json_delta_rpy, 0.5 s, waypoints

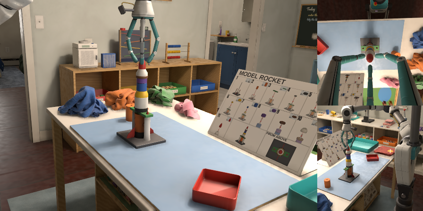R 567 -139 311, 0 0 -100, 54 84 0, 37, tips 0 -25 199, 21 12 199, -22 13 199. Camera -2 -1073 456, 55 79 -27, 83 -56 4

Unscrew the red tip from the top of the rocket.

{"arm": {"position": {"x": -0.6, "y": 0.0, "z": -16.9}, "thumb": {"thumb_x": 0.0, "thumb_y": 0.9, "thumb_z": 0.0}, "index": {"index_x": -0.8, "index_y": -0.4, "index_z": 0.0}, "middle": {"middle_x": 0.8, "middle_y": -0.5, "middle_z": 0.0}}}
